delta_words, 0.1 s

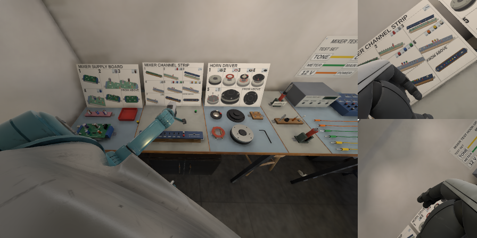R 478 192 83, -82 -10 57, 57 -2 82, 96, tips 15 -12 123, 21 106 124, 4 106 125. L -25 553 519, 14 91 38, 3 38 -92, 17, tips 15 -25 125, 15 -69 125, 7 -44 75. Base. Head 35 50. Camera 640, 0 77 64, 100 0 0

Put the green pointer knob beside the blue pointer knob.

R away 1 L right 0 tipaway 0 close 1t500499499i500501500m500500500 B506514446 E500500
